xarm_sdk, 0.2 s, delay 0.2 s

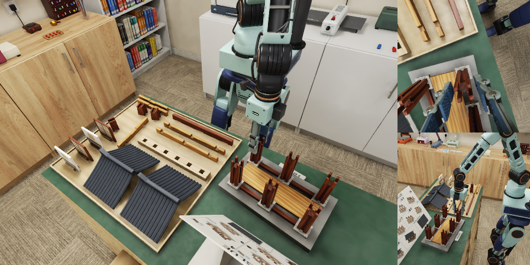R 389 220 125, -1 0 -100, -99 10 1, 42. Base. Camera 877 382 691, -54 -43 -72, -58 81 -6
arm.set_servo_cartesian([389.2, 219.9, 125.0, 179.7, -0.2, -96.0])
arm.set_gripper_position(260)
base.move(0.0, 0.0, 0.0)

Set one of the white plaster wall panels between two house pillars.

arm.set_servo_cartesian([389.7, 219.3, 145.1, 179.7, -0.3, -96.0])
base.move(-0.2, 0.0, 0.0)
